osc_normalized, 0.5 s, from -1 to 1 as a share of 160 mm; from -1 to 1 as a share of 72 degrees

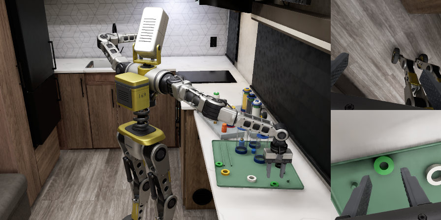R 132 -749 57, 0 0 -100, -70 71 0, 45. L 359 395 296, 0 0 -100, 0 -100 0, 110. Base. Camera -1020 -1314 862, 62 69 -38, 74 -67 -1

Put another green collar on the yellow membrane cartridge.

[-0.018, -0.030, -0.027, 0.003, 0.000, -0.011, 0.17, 0.000, 0.000, 0.000, 0.000, 0.000, 0.000, -1.00, 0.000, 0.000, 0.000]
